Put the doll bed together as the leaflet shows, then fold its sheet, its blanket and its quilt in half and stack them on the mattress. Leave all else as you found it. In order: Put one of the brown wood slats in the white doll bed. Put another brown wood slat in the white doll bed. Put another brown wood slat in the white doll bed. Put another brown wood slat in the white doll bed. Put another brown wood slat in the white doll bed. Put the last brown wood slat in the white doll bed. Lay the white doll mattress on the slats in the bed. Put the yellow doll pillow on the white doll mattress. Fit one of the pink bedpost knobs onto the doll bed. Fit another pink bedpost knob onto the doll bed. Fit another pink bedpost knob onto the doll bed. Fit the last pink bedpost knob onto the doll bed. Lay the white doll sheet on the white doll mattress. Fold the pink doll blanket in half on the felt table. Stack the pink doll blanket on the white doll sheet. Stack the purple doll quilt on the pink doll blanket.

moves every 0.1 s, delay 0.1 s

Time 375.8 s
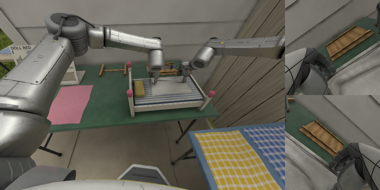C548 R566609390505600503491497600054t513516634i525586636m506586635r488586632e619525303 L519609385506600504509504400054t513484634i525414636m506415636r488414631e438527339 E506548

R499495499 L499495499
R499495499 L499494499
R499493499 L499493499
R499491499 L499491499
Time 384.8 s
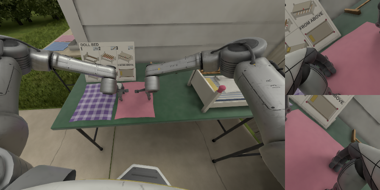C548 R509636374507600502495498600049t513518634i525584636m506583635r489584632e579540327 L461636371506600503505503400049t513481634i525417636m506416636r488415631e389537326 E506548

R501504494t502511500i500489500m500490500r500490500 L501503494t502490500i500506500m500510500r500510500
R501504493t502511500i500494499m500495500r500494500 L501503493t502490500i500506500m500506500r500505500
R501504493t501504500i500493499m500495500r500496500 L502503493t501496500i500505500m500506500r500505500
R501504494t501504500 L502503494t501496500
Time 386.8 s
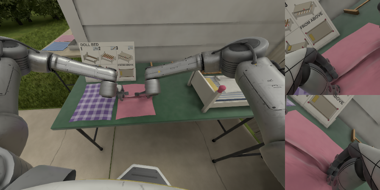C548 R509637369507600504495496600000t518547630i524562634m507560634r489560632e579540327 L462637367506600504505503400014t516463634i525433635m506433635r489434631e389538325 E506548

Rt502521490m500492497r500498500 Li500505500m500506500r500505500
Rt502521489i498482493r500498500 Lt500497500i500505500m500501499r500505500
Rt502522489m500491497 Lt500500499i500505500m500500499r500505500
Rt502522489i497482493 Lt500501500i500505500r500505500
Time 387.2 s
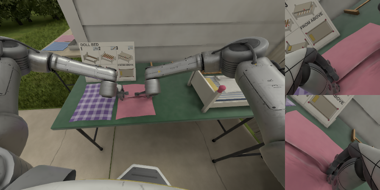C548 R509637369507600504495497600000t518548630i525561634m506559634r489557632e579540327 L462636367506600504505504400007t517461635i525440635m506436636r489441632e389538325 E506548

Rt502523489r500498499 L500503499i500505500r500506500
Rt502523489i495482493m500491496 Li500506499
Rt502524488i495482492r500498500 Lt500496499i499504498m500501500r500500499
Rt502524488i496481492m499490496r500498500 Lt502482493i498510495m500505498
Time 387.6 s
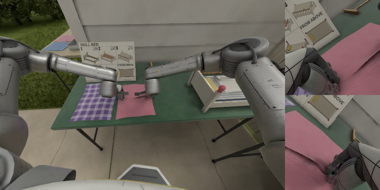C548 R509636369507600504495497600000t518548631i526560635m506558634r489555631e579540327 L461637367506600504505503400004t517460634i525445636m506435635r488447632e389538325 E506548

Rt502525488 Lt503471487i496514493m500509496
Rt502525487i497480491 Lt504469485i496516492m499510496
Rt503526487m500490495r500499500 Lt503472486i494515493
Rt503526487i494482492 Lt503475487r500501500
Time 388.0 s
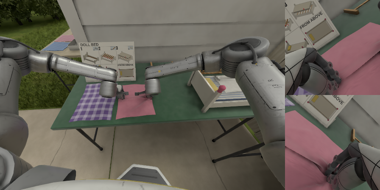C548 R509636369507600504495497600000t518548631i527558635m506557635r489553631e579540327 L461637367506600504505504400000t518452632i528448634m506438634r488445631e389538325 E506548

R501504498t503526487r500499500 Lt502475487i494519491m500507497
Rt503526487i495481491r500499500 Lt503475487i495521490m500504499r500502500
Rt503526486i497479490m499490495 Lt503475487
Rt503526486r500499500 Lt503475486m500503499
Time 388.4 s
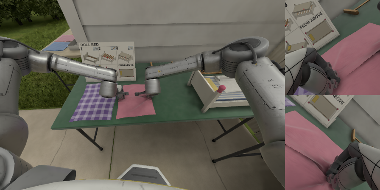C548 R509636369507600504495497600000t518549632i525559636m507556635r489552631e579540327 L462637367506600504505504400000t519451631i526446636m506444632r488446631e389538325 E506548

R500503498t503526486i494481491 Lt503474487
R500502498t503526486 L499500499t503474486
R500500498t503526486 L499498499t503474486i494521490r500501500
R501497499t503526486 L500496500t503474486m500503499
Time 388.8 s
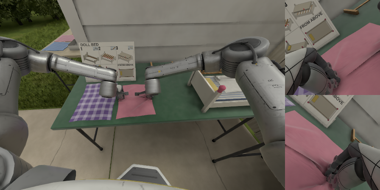C548 R509636369507600504495497600000t518549632i526558635m507556635r489551631e579540327 L462637367506600504505503400000t519451632i526446636m506445632r488448631e388538325 E506548

R501494499t503526486 L501493499t503474487
Rt503526486m499490495 L501494498t503474486
R501501499t503526486 L501501499t503474486
Rt503526486 Lt503474486i493523489
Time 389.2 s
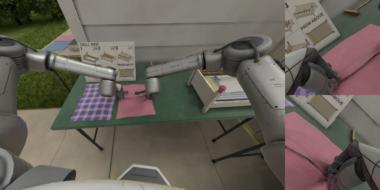C548 R509635369507600503495497600000t518549632i525558635m506555635r489551631e580538326 L461635366506600504505503400000t519450632i526445636m506445632r489448631e388537324 E506548

Rt503526486 Lt503474486
Rt503526486 Lt503474486
Rt503526486 Lt503474486m500504498
Rt503526486 L500498499t503474486
R501497499t503526486 L500497499t503473486
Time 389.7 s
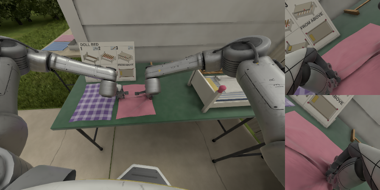C548 R509636369507600503495497600000t518549632i525558635m506555634r489551631e580539326 L461636366506600504505503400000t519450632i527446636m506445632r489448631e388538325 E506548

R501494499t503526486 L501495499t503473486
R500492498t503526486 L501492499t503473486m500504499
R500491498t503526486 L501490499t503473485
R501490499t503526486 L501490499t503473485
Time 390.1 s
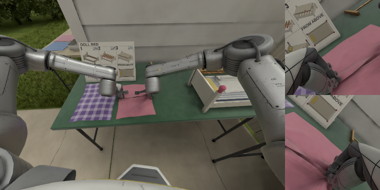C548 R509634369507600503495497600000t518549632i525558635m506555634r489551631e580538326 L461634366506600504505503400000t519450632i527445636m506446632r489448631e388536324 E506548

R501490500t503526486 L500490499t503473485m500504498
R500492499t503526486 L500492499t503473485
R500494499t503526486 L501494499t505479489i494515492m500503499r500496500
R501497499t503526486 Lt503487493i496510495m499500500
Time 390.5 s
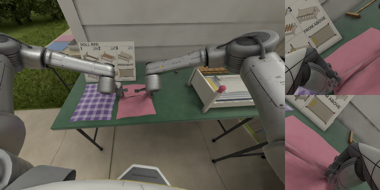C548 R509630369507600503495497600000t518549632i525558635m506555634r489551631e581535326 L461630366506600504505503400000t519450632i527445636m506446633r489448631e387534323 E506548

Rt503526486 Lt501496497i498507497m500498501
Rt503526486 Lt499504500i501503499m500496502
Rt503526486 Lt499504501
Rt503526486 L500499499
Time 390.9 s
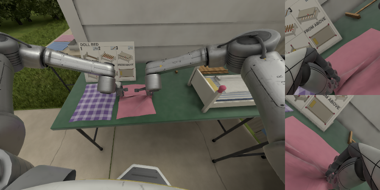C548 R509629369507600503495497600000t518549632i525558635m506555634r489551631e581535326 L461630366506600504505503400000t519451632i526443636m506445633r488445631e387533323 E506548

Rt503526486 Lt500501500
R502499499t503526486 L501499499
Rt503526486 L502499499
Rt503526486
